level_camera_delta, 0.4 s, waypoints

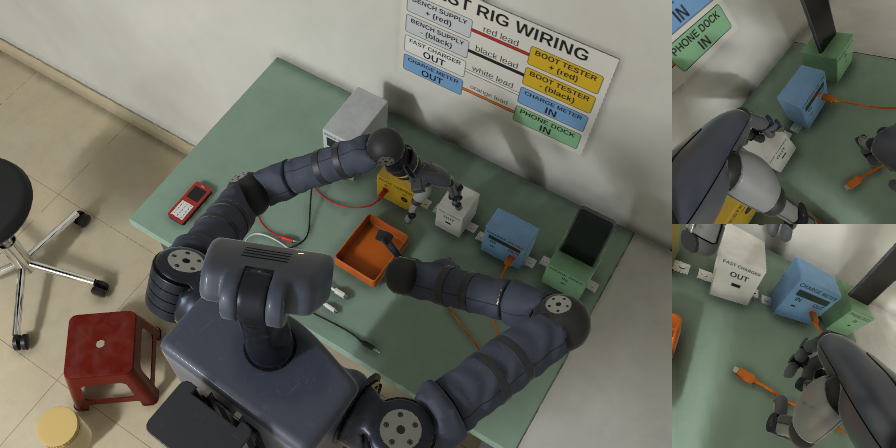R 164 1515 740, -2 100 3, 87 0 49, 11, tips 18 28 107, 18 66 108, 6 43 74, -10 40 66, -21 39 60. L 157 1411 865, 0 96 -28, -92 -11 -38, 96, tips 15 12 123, 21 -106 124, 4 -106 125, -13 -107 122, -28 -104 102. Base. Camera 1569, -3 86 51, 100 3 0

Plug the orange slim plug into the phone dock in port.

R498552533500500499501t500499500i500500500m500500500r500499499l500500500 L500500500 B500500500
